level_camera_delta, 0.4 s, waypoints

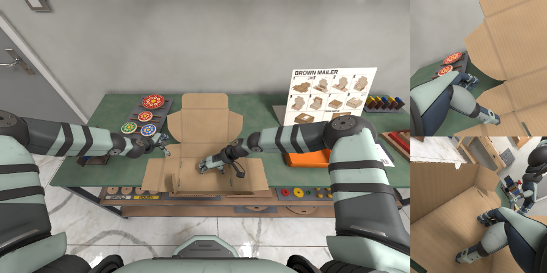R 30 656 312, -3 100 -1, -100 -3 1, 78, tips 14 -9 103, 17 83 106, 4 82 104, -10 84 102. L -172 601 415, 47 88 10, 23 -1 -97, 78, tips 13 6 105, 18 -84 105, 3 -85 106, -10 -85 102. Base. Head 0 52. Camera 1469, 0 79 61, 100 0 0

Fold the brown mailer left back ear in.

R504515498499500500485t499505501i500499500m500501501r500500500 L507523442506528502500t500500500i500499500m500499500r500500500 B500500500 E500499
